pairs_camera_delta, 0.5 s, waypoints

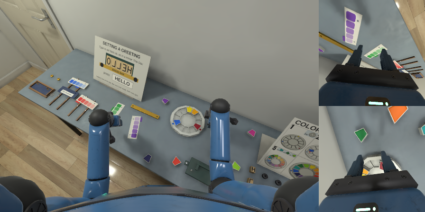R 289 86 858, 15 37 92, -29 90 -31, 53. L -236 94 820, -2 20 98, -99 10 -4, 53. Base. Head 0 57. Camera 848, 0 -54 -84

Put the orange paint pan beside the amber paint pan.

R: position x=+72 y=+95 z=-31 rotation rx=-14.6 ry=+0.8 rz=-26.7 | L: position x=+0 y=+0 z=+1 grip=+1 | base forward=+0 left=+0 turn_left=+0.0 | head pan=+0.1 tilt=+0.0
